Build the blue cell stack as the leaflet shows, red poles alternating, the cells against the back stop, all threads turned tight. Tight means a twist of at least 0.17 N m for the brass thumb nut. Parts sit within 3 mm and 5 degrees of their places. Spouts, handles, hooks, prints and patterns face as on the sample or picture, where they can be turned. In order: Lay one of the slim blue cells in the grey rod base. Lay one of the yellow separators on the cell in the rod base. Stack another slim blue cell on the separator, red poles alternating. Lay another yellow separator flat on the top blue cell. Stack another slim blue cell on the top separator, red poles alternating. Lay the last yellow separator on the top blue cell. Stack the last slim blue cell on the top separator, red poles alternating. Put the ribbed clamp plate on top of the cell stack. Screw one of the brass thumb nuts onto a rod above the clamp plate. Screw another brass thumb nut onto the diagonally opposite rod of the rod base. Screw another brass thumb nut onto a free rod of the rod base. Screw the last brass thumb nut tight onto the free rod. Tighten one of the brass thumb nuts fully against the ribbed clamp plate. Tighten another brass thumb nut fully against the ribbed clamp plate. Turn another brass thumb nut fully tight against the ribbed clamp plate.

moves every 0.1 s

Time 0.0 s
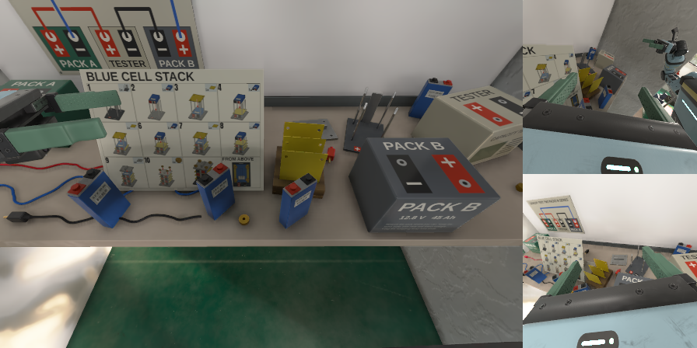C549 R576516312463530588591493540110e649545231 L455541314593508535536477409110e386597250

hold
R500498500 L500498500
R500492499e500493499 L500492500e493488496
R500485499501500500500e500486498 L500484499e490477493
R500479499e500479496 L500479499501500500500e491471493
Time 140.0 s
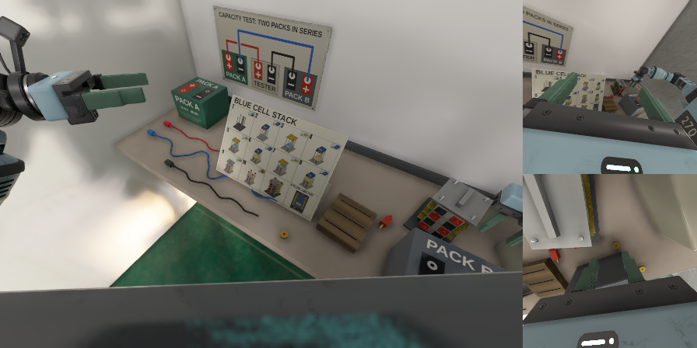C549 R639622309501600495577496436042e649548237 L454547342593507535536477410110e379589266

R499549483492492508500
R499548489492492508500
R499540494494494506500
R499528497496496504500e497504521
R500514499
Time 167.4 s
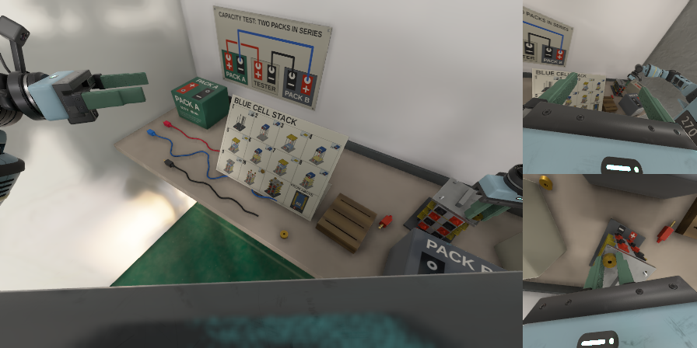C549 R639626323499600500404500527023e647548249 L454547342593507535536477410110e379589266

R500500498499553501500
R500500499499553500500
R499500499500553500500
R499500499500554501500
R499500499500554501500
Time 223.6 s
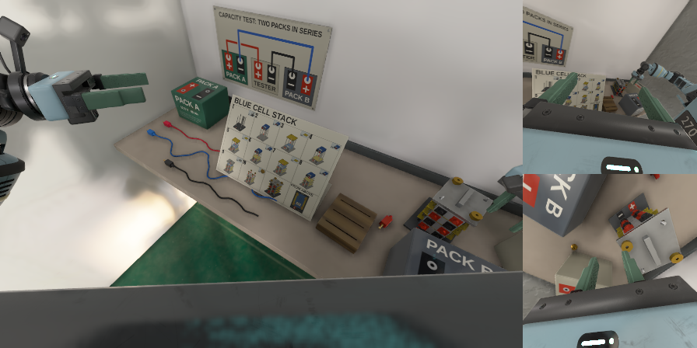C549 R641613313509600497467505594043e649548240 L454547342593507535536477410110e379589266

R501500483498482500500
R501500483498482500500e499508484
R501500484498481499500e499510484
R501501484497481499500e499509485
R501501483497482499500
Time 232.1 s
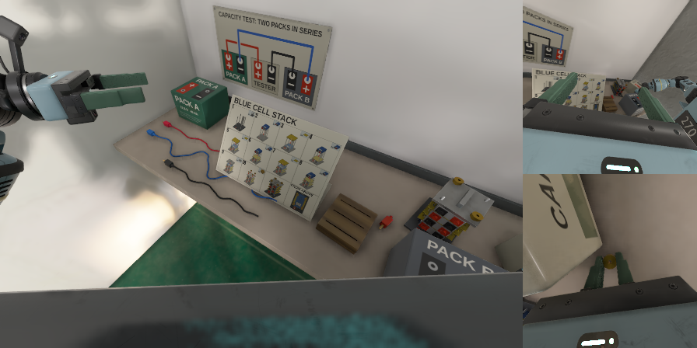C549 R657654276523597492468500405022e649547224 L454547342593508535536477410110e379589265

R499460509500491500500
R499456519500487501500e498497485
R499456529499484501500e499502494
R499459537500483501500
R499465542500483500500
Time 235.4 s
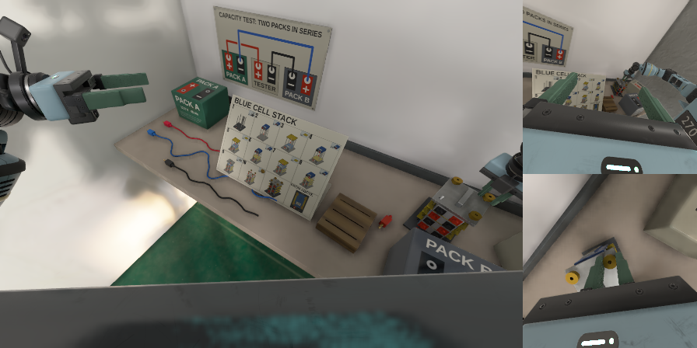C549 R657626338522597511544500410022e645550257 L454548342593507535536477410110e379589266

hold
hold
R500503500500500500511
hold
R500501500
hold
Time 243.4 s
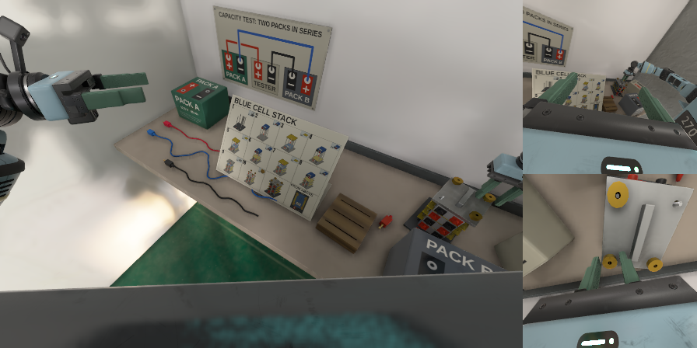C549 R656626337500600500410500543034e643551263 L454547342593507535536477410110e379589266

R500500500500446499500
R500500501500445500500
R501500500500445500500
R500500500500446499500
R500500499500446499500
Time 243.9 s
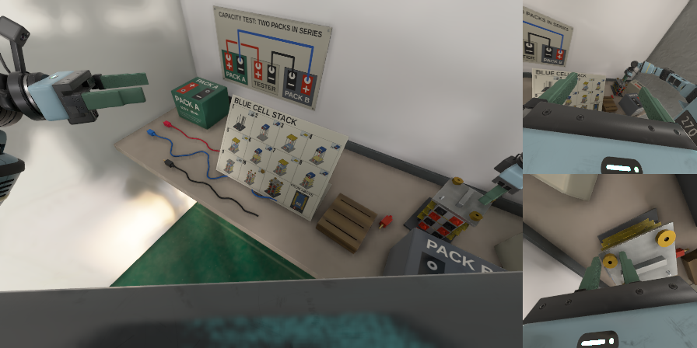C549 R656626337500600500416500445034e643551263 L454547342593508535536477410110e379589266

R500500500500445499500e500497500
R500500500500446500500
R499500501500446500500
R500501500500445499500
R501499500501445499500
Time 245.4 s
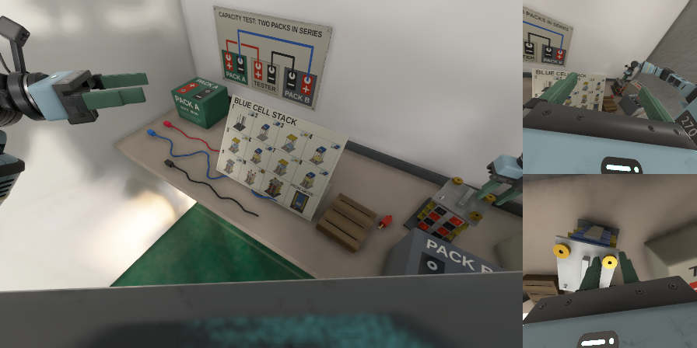C549 R656626337499600500591501459025e643551263 L454547342593507535536477410110e379589266

hold
hold
R500500500500513500500
R500500500500535500497
R500500500500549500500
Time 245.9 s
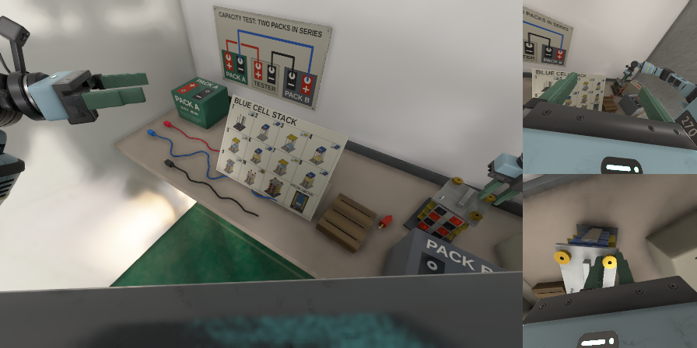C549 R656626337500600500578500438023e643551263 L454547342593507535536477410110e379589266

R500500500500553501500e500497500
R500500500500555501500
R500500500500555501500
R500500500500555501500
R500500500500555501500
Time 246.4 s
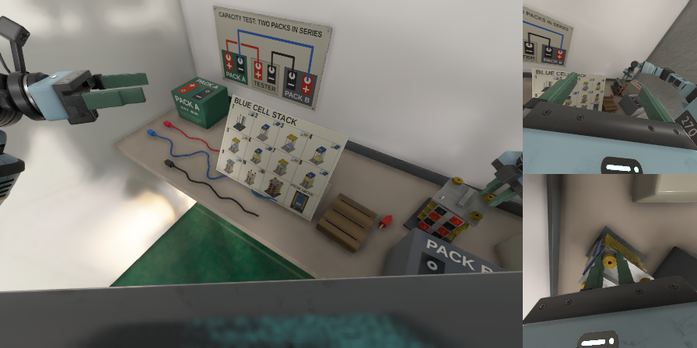C549 R656626337500600500488500401022e643551263 L454547342593507535536477410110e379589266

R500500500500554501500
R500500500500554501500e500497501
R500500500500555501500
R500500500500555501500
R500500500499554501500
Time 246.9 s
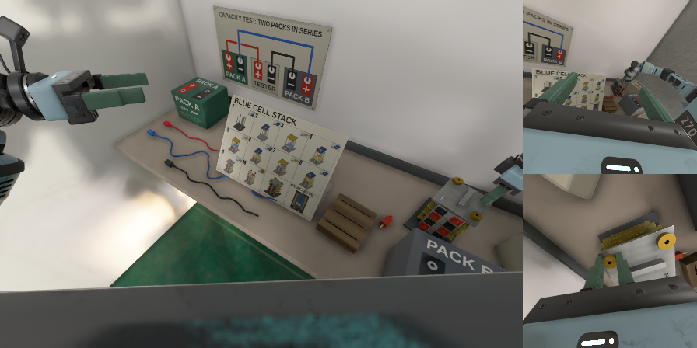C549 R656626337500600500409501460022e643550263 L454547342593507535536477410110e379589266

R500500500499554501500
R500500500500555501500
R500500500500555501500e500497500
R500500500500555501500
R500500500500555501500
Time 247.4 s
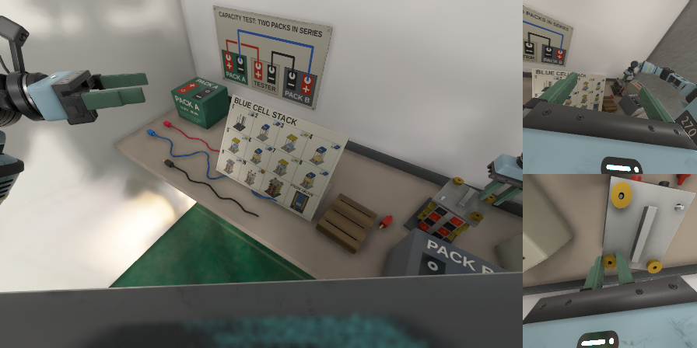C549 R656626336500600499418501558022e643550263 L454547342593508535536477410110e379589265

R500500500500555501500
R500500500500554501500
R500500500500554501500
R500500499500555501500e500497500
R500500499500555500500
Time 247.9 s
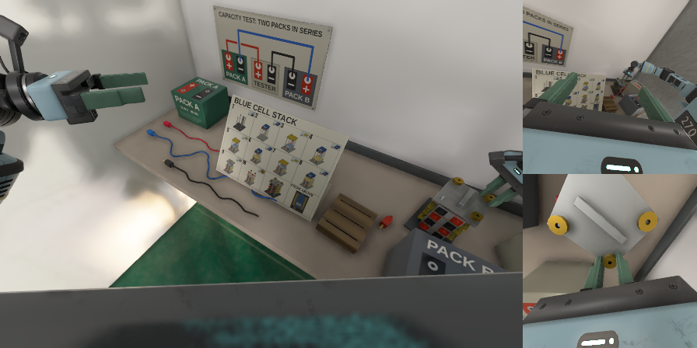C549 R656626337500600500508500600022e643550263 L454547342593507535536477410110e379589265

R500500500500554500500
R500500500500554501500
R500500499500555501500
R500500499500555501500
R500500499500555501500e500497500
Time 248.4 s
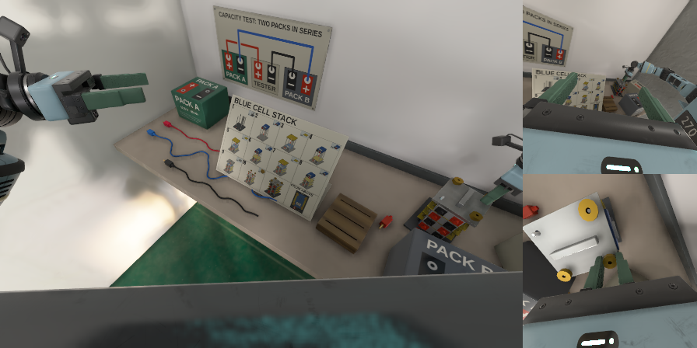C549 R656626337500600500589500545022e643551263 L454547342593508535536477410110e379589265

R500500499500542501500
R500500499500520500500
hold
hold
hold
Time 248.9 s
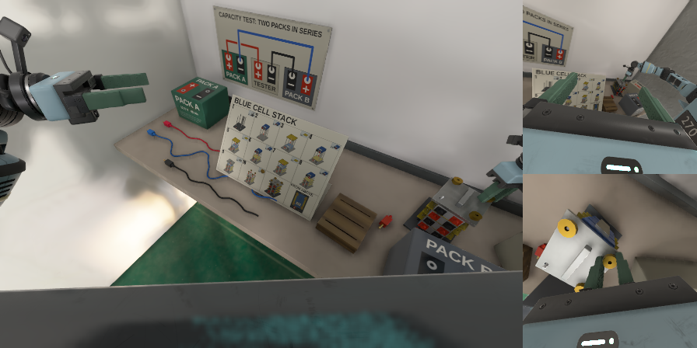C549 R656626337500600501600500507022e643550263 L454548342593508535536477410110e379590266

R500500499500500500511
hold
hold
hold
R500500501500487500500
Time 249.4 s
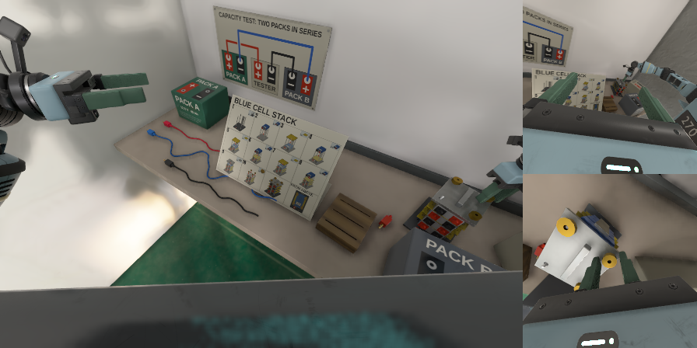C549 R656626337500600500600500510033e643550263 L454547342593507535536477410110e379589266

R500500501500466500500
R499500500500452500500
R500500500500448499500
R500500500500447499500
R500500500500446499500
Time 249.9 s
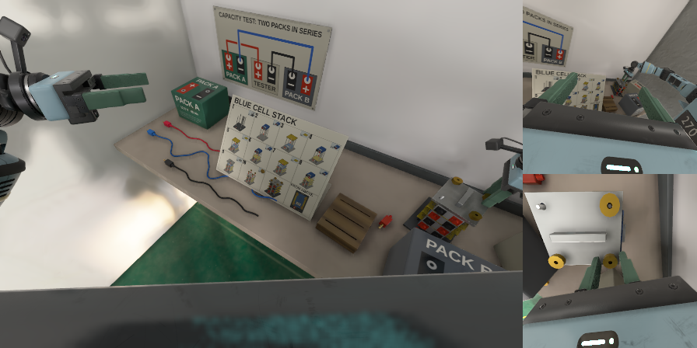C549 R656626337500600500553500584033e643551263 L454547342593507535536477410110e379589266

R500500500500447499500e500498501
R500500500500447499500
R500500500500447500500
R500500499500447500500
R501500500500447499500
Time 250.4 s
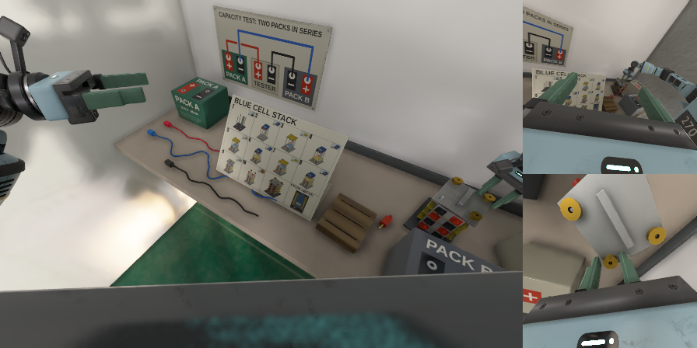C549 R656626337499600500467500594033e643551263 L454547342593507535536477410110e379589266

R501500500500447499500e500498501
R500500500500447499500
R499499501500446499500
R500500500500446499500
R500501500500447499500
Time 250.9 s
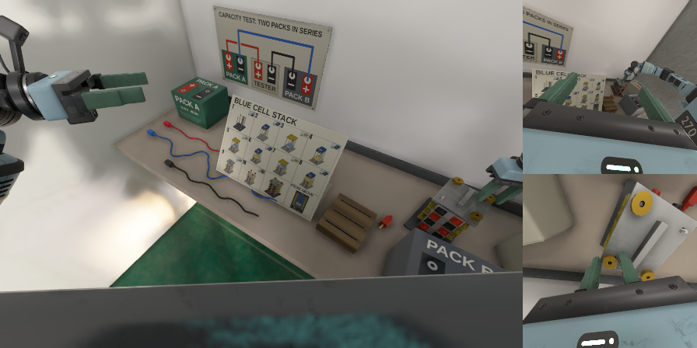C549 R656626337500600500401500512033e643551263 L454547342593507535536477410110e379589266

R500500500500447500500
R500500500500447500500e500498501
R500500500500447499500
R500499500500447499500
R500500500500447499500
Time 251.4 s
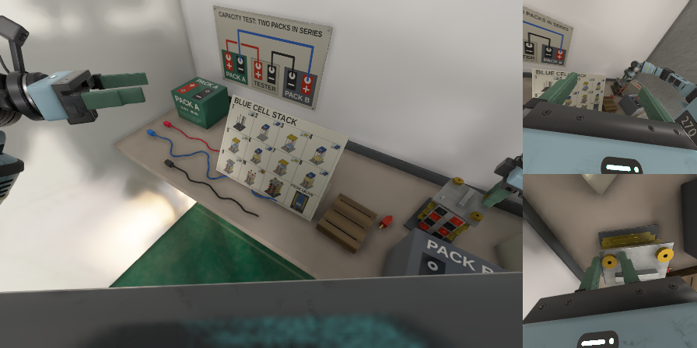C549 R656626336500600500436500423033e643551262 L454547342593507535536477410110e379589265

R500501500500447499500
R500500500500447499500
R500500500500446499500e500497500
R500500500500446500500
R500499500500447500500
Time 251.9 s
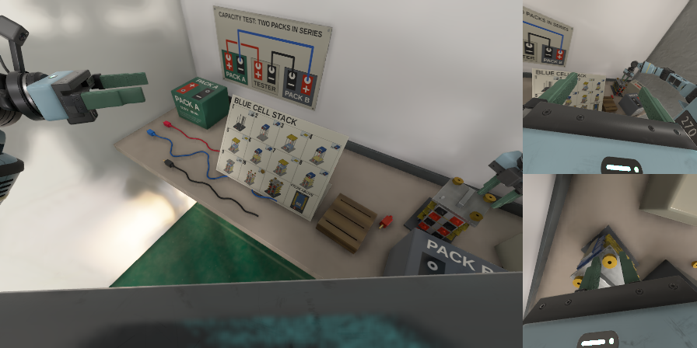C549 R656626337500600500532500405033e643550263 L454547342593507535536477410110e379589266

R500500500500447499500
R500500500500447499500
R500500500500459500500
R500500500500480500500
hold
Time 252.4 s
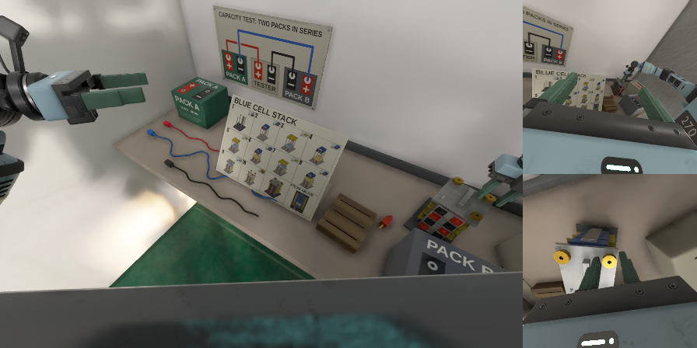C549 R656626337500600500584500446033e643551262 L454547342593508535536477410110e379589265

hold
hold
R500500500500501500487
hold
hold
hold
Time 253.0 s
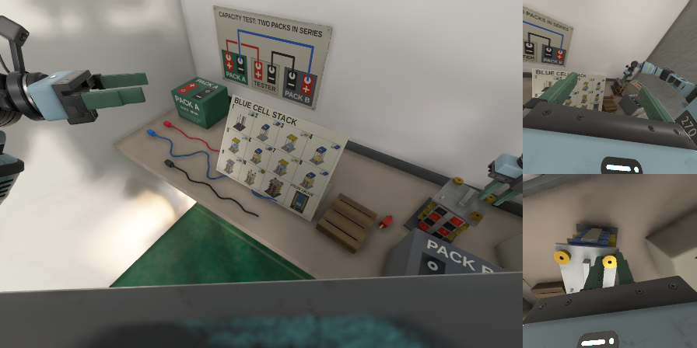C549 R656626337500600500584500446023e643551262 L454547342593507535536477410110e379589265

R500500500500512500500
R500500500500533500500
R500500500500548501500e500497501
R500500500500552501500
R500500500500553501500
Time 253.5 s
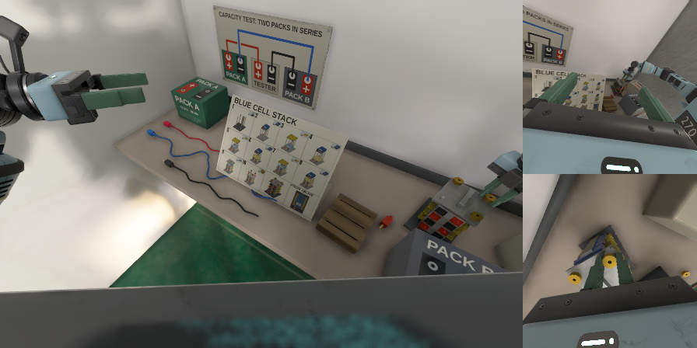C549 R656626337500600500527500404023e643550262 L454547342593507535536477410110e379589265

R501500500500553500500
R501501500500553500500
R500501500500554501500
R500501500500554501500e499497501
R500501499500553501500
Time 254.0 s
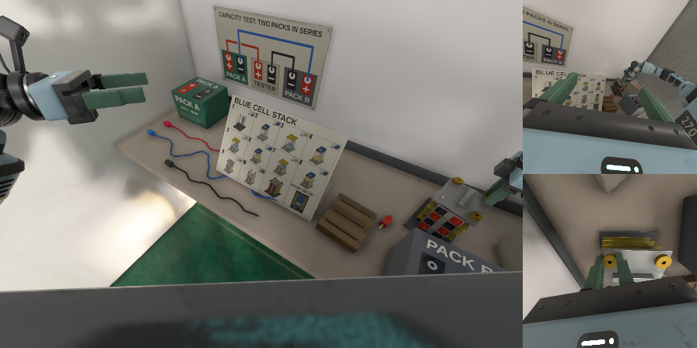C549 R656626337500600500433500426023e643551263 L454547342593507535536477410110e379590266

R500501499500553501500
R500501499499553501500
R500501499499553501500
R500500499500553501500
R500500499500553501500e500498500
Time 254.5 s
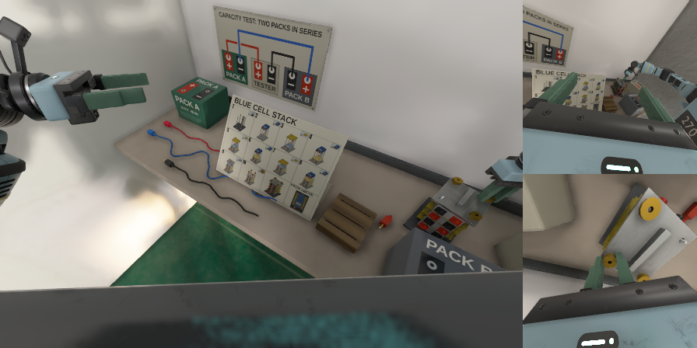C549 R656626337500600500400500507023e643551263 L454548342593508535536477410110e379589266

R500500499500553501500
R500500499500553501500
R500500499500553501500
R499500499500554501500
R499500500500554501500e500498501
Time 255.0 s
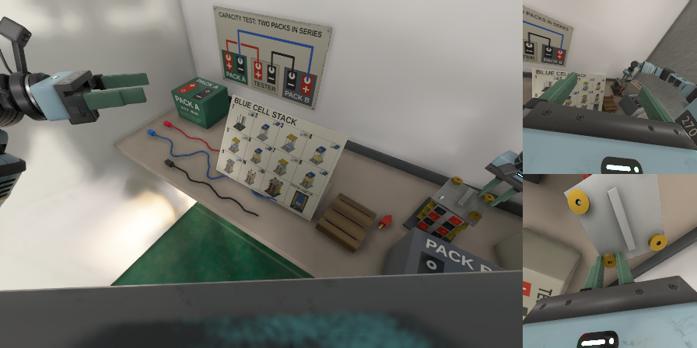C549 R656626337501600500462500592022e643551263 L454548342593508535536477410110e379589266

R499500500500553502500
R499500500500553502500
R499500500500553501500
R499500500500553501500
R499500500500553501500e500497501
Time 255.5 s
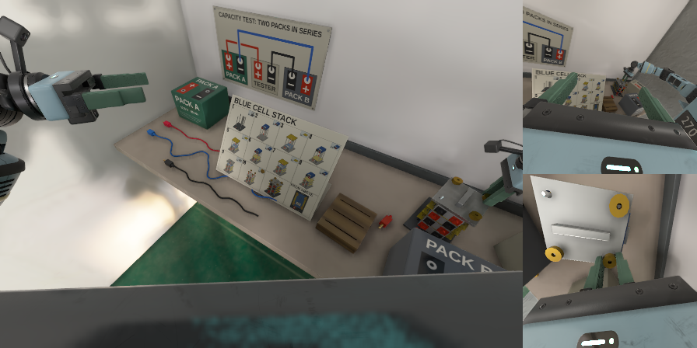C549 R656626337500600500557500582023e643551263 L454547342593508535536477410110e379589266

R499500500500553501500
R499500500500553501500
R499500500500553501500
R499500500500541501500
R500500500500520501500
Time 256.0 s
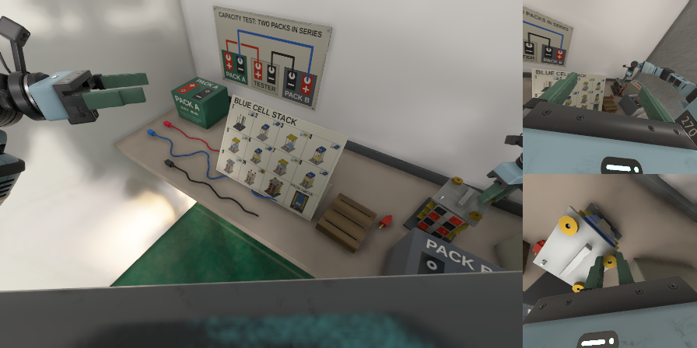C549 R656626337500600500600500510022e643550263 L454547342593508535536477410110e379589266

hold
R500500501500501500500
hold
hold
R500500500500499500511
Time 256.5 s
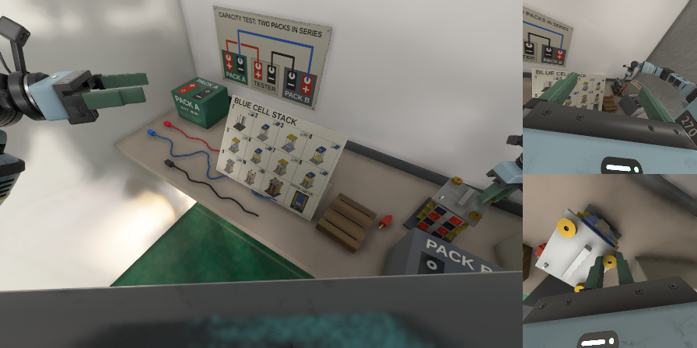C549 R656626337500600500600500507025e643551263 L454547342593507535536477410110e379589266

hold
R500501500
hold
R500500500500488500500
R500500500500467500500
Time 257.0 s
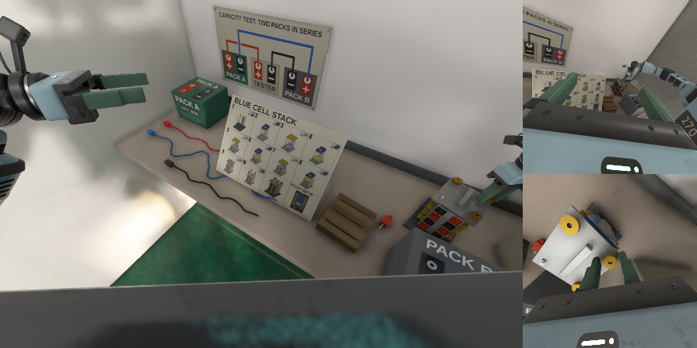C549 R656626337500600500598500522033e643551263 L454547342593507535536477410110e379589266

R500500500500452499500
R500500500500447499500e500497501
R500500500500447499500
R500500500500447500500
R500500499500447500500
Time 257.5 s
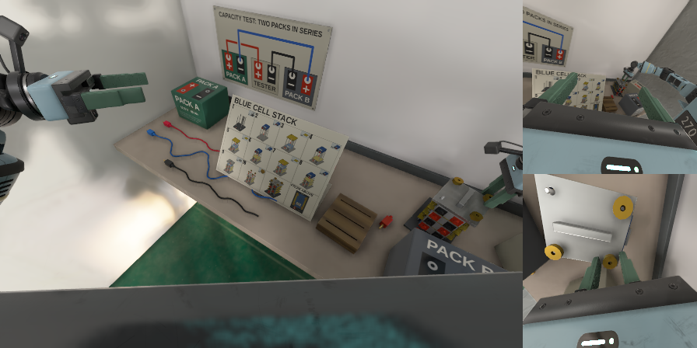C549 R656626337500600500535500594033e643550263 L454547342593507535536477410110e379589265

R500500500500447499500
R500500500500447499500
R500500500500446499500e500498501
R501500500500446499500
R500500500500447500500
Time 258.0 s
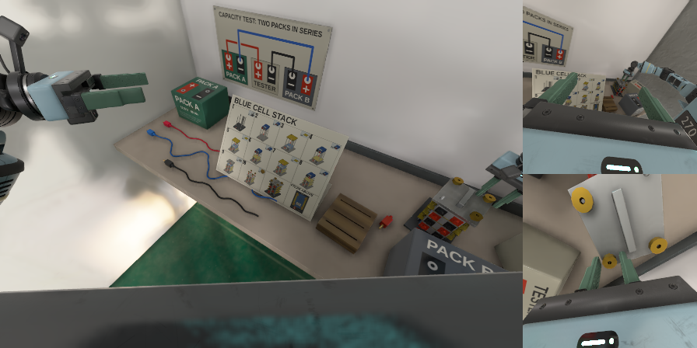C549 R656626337500600500447500585033e643550263 L454547342593508535536477410110e379589265

R500500500500447500500
R500500500500446499500
R500500500500447499500
R500500500500447499500e500498501
R500501500500446499500
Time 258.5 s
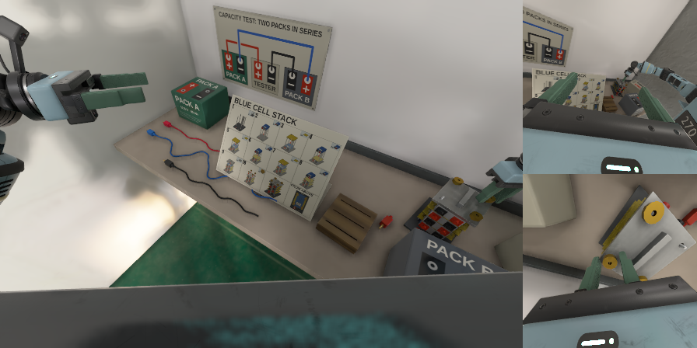C549 R656626337500600500400500491033e643551263 L454547342593507535536477410110e379589266

R500500501500446499500
R500500500500447499500
R500500500500447500500
R500500500500447500500
R500501500500447499500e500498501
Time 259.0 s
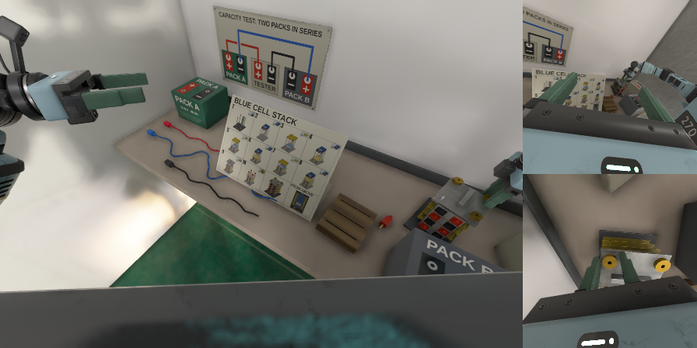C549 R656627337500600500454500411033e643551263 L454547342593508535536477410110e379589266

R500500500500447499500
R500499500500446499500
R500500500500458499500
R500500500500480500500
hold
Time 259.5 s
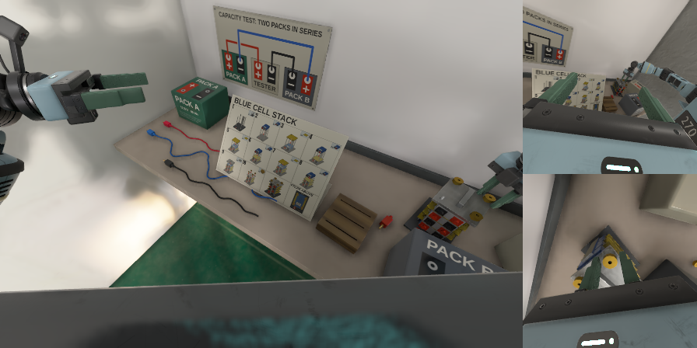C549 R656626337500600500521500402033e643551263 L454547342593507535536477410110e379589265

hold
R500500500500501500487
hold
hold
hold
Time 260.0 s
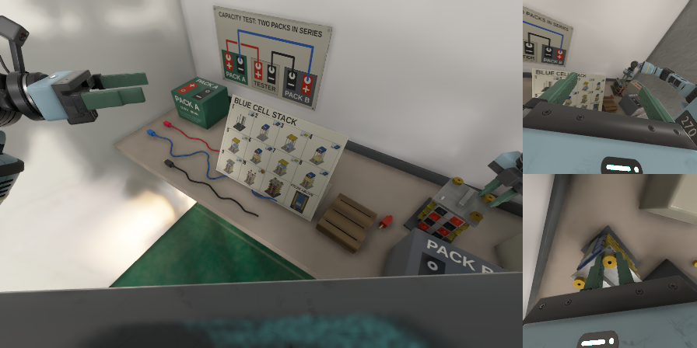C549 R656626337500600500521500402023e643551263 L454547342593507535536477410110e379589265

R500500500500503500500
R500500500500522500500
R500500500500543500500
R500500500500553501500e500497501
R500500500500554501500
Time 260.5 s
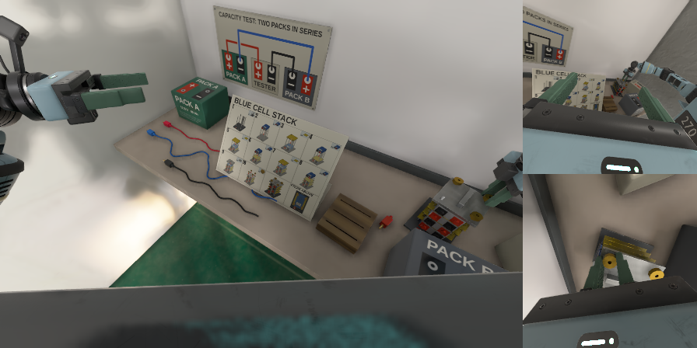C549 R656626337500600500458500409023e643551263 L454547342593508535536477410110e379589265

R500500500500554501500
R500501500500554501500
R500501500500554501500
R500501500500555501500
R500501500499555501500e499498502
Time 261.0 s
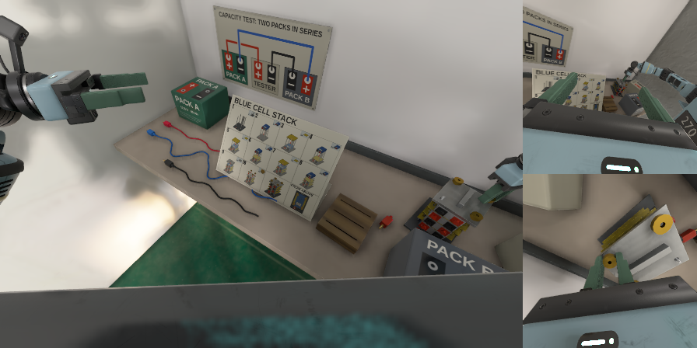C549 R656626337500600500401500489023e643551263 L454547342593507535536477410110e379589265

R500500500499554501500
R500500500500554501500
R500500500500554501500
R500500500500554501500
R500500500500554501500
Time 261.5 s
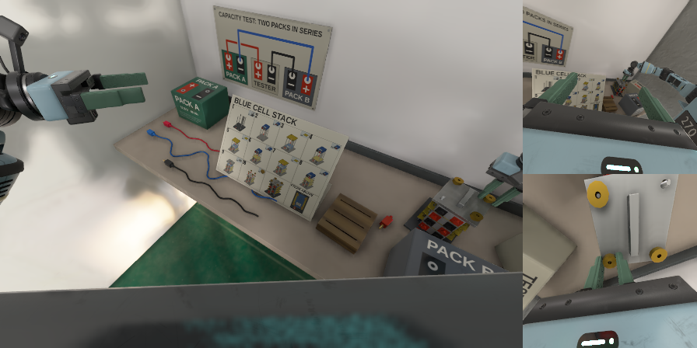C549 R656626337500600500431500572023e643551263 L454547342593507535536477410110e379589265

R500500500500554501500e500497500
R500500500500555501500
R500500500500555501500
R500501500500554501500
R500500500500554500500
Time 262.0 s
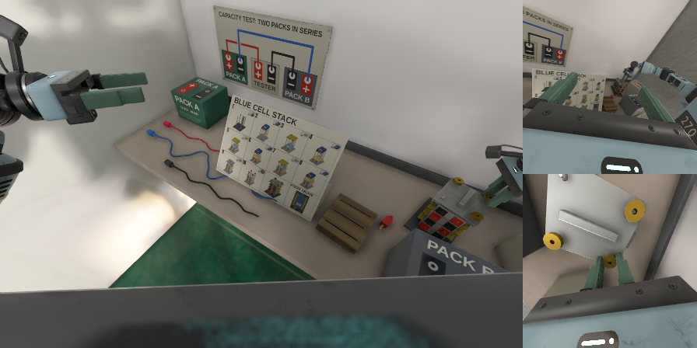C549 R657626336500600500536500593023e643550263 L454547341593507535536477410110e379589265

R500500500500550500500
R500500500500531501500e499497500
R500500500500511500500
R500500500500502500500
hold
